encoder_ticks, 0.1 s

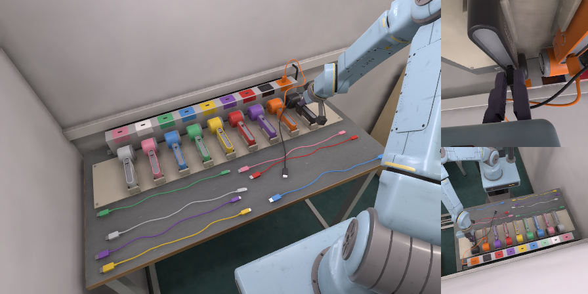R joints 47 47 26 110 -7 -4 -26, 596 -234 73, 57 1 -82, -1 100 0, 11. Torso joints 526. Base. Camera 18 260 640, 65 -19 -73, -36 -93 -8
2588,2581,2342,3296,1965,2008,1756,11,526,0,0,2048

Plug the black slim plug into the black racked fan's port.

2588,2580,2342,3296,1965,2008,1756,0,526,0,0,2048
